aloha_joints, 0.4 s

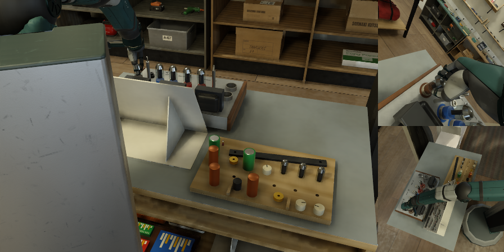R joints 15 96 37 11 0, 776 -176 131, 0 -1 -100, 97 -25 0, 22, tips 15 28 124, 25 64 126, 5 64 125. Torso joints 935. Base. Camera -492 -138 767, 80 -14 -59, -20 -98 -3
[0.261, 1.667, 0.638, 0.186, -0.007, 0.23, 0.015, 0.028, 0.124, 0.025, 0.064, 0.126, 0.005, 0.064, 0.125, 0.935, 0.000, 0.000, 0.000]

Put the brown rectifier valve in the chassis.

[0.262, 1.664, 0.642, 0.187, -0.008, 0.28, 0.015, 0.024, 0.124, 0.025, 0.068, 0.126, 0.006, 0.068, 0.125, 0.935, 0.000, 0.000, -0.001]
